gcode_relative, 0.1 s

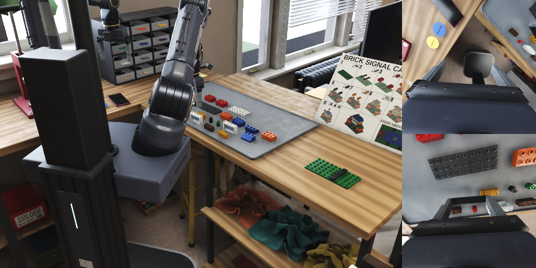R 528 -107 62, 0 0 -100, -61 -79 0, 79. L 433 187 268, 0 0 -100, 0 -100 0, 110. Base. Camera -863 -586 700, 84 27 -48, 29 -96 -3

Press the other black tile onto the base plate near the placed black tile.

T1 G91 G1 X-10.8 Y-20.2 Z5.3 A0.0 B0.0 C-3.2 S69.1
T2 G91 G1 X-0.2 Y-0.4 Z0.2
